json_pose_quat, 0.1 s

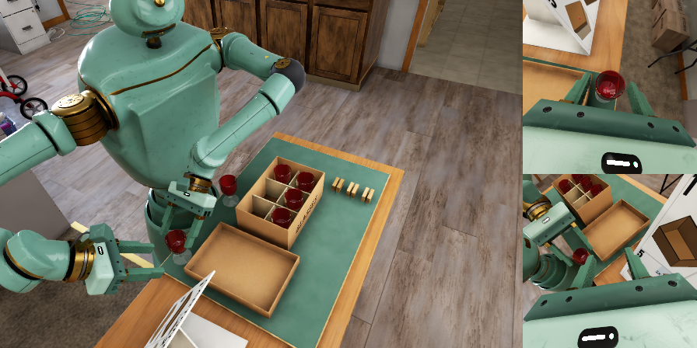R 461 -349 186, 26 71 -65, 94 -34 0, 53. L 391 -251 95, 12 -74 -66, -99 -17 1, 66. Base. Camera 868 -468 759, -48 53 -70, 77 64 -4
{"right": {"position": [0.461, -0.349, 0.186], "rotation": [0.239, -0.745, -0.520, -0.342], "gripper": 0.053}, "left": {"position": [0.391, -0.251, 0.095], "rotation": [0.270, 0.699, -0.585, 0.310], "gripper": 0.066}, "base": [0.000, 0.000, 0.000]}

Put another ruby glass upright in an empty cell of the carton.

{"right": {"position": [0.461, -0.349, 0.187]}, "left": {"position": [0.390, -0.252, 0.094], "rotation": [0.270, 0.699, -0.585, 0.311]}}
